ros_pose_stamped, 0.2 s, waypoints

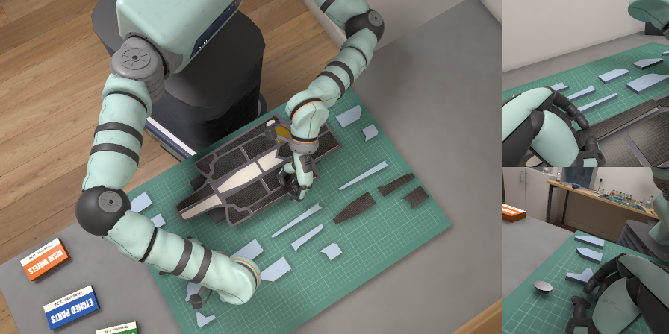R 421 -471 18, -24 -44 -87, -91 41 5, 9, tips 14 24 90, 15 55 92, 5 36 62. L 511 -201 43, -17 -52 -84, -94 34 -2, 7, tips 15 -25 91, 15 -51 92, 6 -37 57. Base. Camera 584 -419 1016, -17 21 -96, 78 62 0
right_pose: {position: {x: 0.4214, y: -0.4714, z: 0.0182}, orientation: {x: 0.527, y: -0.809, z: 0.120, w: 0.229}}
right_gripper: {position: 0.0093}
right_thumb: {thumb_x: 0.0140, thumb_y: 0.0239, thumb_z: 0.0901}
right_index: {index_x: 0.0146, index_y: 0.0554, index_z: 0.0919}
right_middle: {middle_x: 0.0050, middle_y: 0.0362, middle_z: 0.0623}
left_pose: {position: {x: 0.5115, y: -0.2006, z: 0.0435}, orientation: {x: 0.547, y: -0.786, z: 0.172, w: 0.229}}
left_gripper: {position: 0.0068}
left_thumb: {thumb_x: 0.0147, thumb_y: -0.0246, thumb_z: 0.0907}
left_index: {index_x: 0.0150, index_y: -0.0512, index_z: 0.0921}
left_middle: {middle_x: 0.0056, middle_y: -0.0367, middle_z: 0.0569}
base: {forward: 0.0000, left: 0.0000, turn_left: 0.000}

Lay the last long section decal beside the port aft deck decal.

right_pose: {position: {x: 0.4214, y: -0.4715, z: 0.0182}, orientation: {x: 0.527, y: -0.809, z: 0.120, w: 0.229}}
right_gripper: {position: 0.0034}
right_thumb: {thumb_x: 0.0150, thumb_y: 0.0279, thumb_z: 0.0911}
right_index: {index_x: 0.0155, index_y: 0.0504, index_z: 0.0918}
right_middle: {middle_x: 0.0045, middle_y: 0.0364, middle_z: 0.0622}
left_pose: {position: {x: 0.5114, y: -0.2007, z: 0.0436}, orientation: {x: 0.547, y: -0.786, z: 0.173, w: 0.229}}
left_gripper: {position: 0.0052}
left_thumb: {thumb_x: 0.0147, thumb_y: -0.0259, thumb_z: 0.0903}
left_index: {index_x: 0.0155, index_y: -0.0507, index_z: 0.0916}
left_middle: {middle_x: 0.0051, middle_y: -0.0367, middle_z: 0.0568}
base: {forward: 0.0000, left: 0.0002, turn_left: 0.000}
